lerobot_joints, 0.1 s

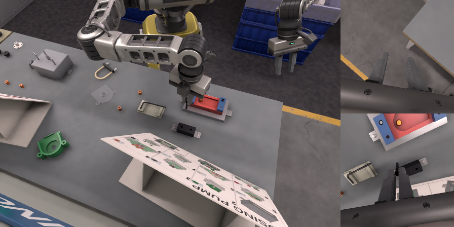R joints 96 15 -82 79 -86 101 -75, 480 -35 122, 0 -1 -100, 65 76 -1, 7. L joints 69 81 -57 130 -108 91 44, 396 345 102, 40 14 -90, 0 -99 -16, 34. Torso joints 290. Base. Camera 838 -137 673, -50 6 -86, 16 99 -2
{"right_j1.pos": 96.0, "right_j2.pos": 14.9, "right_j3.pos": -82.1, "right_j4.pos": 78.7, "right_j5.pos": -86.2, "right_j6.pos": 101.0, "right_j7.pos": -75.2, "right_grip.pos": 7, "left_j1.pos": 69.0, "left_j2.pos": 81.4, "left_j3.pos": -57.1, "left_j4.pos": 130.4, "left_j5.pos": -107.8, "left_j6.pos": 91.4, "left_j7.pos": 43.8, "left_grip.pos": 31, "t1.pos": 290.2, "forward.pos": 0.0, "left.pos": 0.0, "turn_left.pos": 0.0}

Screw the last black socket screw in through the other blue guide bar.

{"right_j1.pos": 96.1, "right_j2.pos": 14.6, "right_j3.pos": -81.1, "right_j4.pos": 80.5, "right_j5.pos": -85.7, "right_j6.pos": 101.7, "right_j7.pos": -101.3, "right_grip.pos": 0, "left_j1.pos": 69.0, "left_j2.pos": 81.4, "left_j3.pos": -57.1, "left_j4.pos": 130.4, "left_j5.pos": -107.7, "left_j6.pos": 91.4, "left_j7.pos": 43.9, "left_grip.pos": 31, "t1.pos": 290.1, "forward.pos": -0.1, "left.pos": 0.0, "turn_left.pos": 0.0}
